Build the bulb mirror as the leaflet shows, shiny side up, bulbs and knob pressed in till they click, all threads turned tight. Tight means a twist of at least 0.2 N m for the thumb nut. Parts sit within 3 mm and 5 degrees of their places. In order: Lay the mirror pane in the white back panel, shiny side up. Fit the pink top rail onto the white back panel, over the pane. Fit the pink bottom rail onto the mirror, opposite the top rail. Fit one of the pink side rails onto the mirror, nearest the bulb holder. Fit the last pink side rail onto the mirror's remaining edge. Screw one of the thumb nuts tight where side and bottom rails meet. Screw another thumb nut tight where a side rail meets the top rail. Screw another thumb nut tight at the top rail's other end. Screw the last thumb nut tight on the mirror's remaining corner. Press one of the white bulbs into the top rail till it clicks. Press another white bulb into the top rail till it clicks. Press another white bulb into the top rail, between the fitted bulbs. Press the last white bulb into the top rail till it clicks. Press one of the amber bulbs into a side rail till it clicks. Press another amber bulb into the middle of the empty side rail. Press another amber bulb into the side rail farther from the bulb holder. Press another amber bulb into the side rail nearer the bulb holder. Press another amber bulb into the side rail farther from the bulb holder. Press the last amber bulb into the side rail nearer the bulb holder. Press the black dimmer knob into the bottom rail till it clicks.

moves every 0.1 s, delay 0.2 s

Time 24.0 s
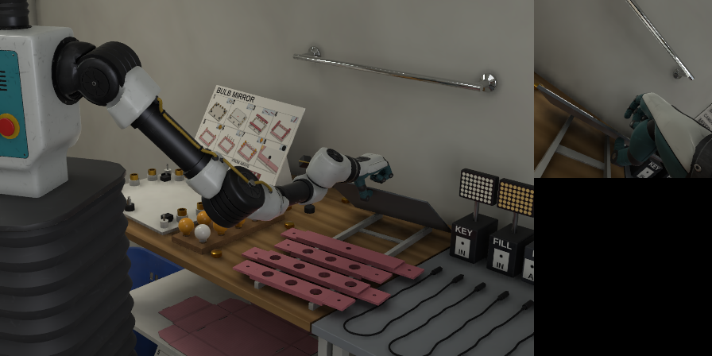C520 R570659675546582534557443559024t516518607i517570608m506544574r490541566l479539559e484628582

Ri500495500
Ri500495500
Ri500495500
Ri500495500
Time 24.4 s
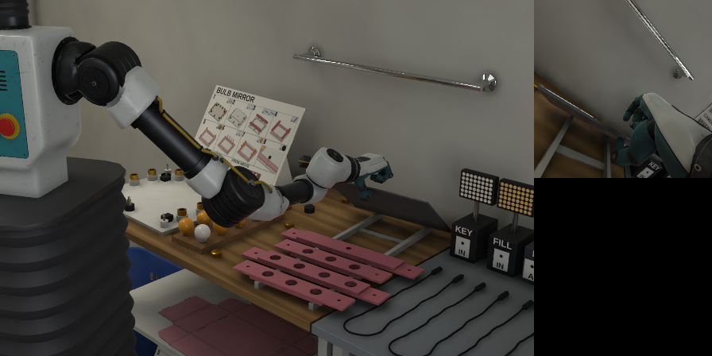C520 R570659675546582534557443559021t516518607i518564608m506544574r490541566l479539559e484628582

Ri500495500
Ri500495500
Ri501495500
Ri501495500
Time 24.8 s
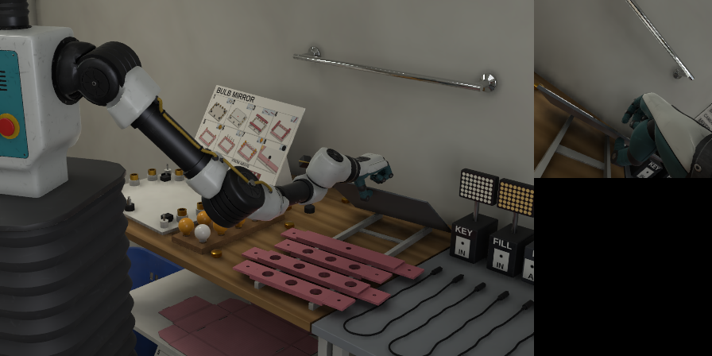C520 R570659675546582534557443559018t516518607i518559608m506544574r490541566l479539559e484628582

Rt500501499i500499499
Rt501507498i501495496m500500499r500500499l500500499
Rt501516496i502489492m500500497r500500497l500500498
Rt502523492i504483487l501500497
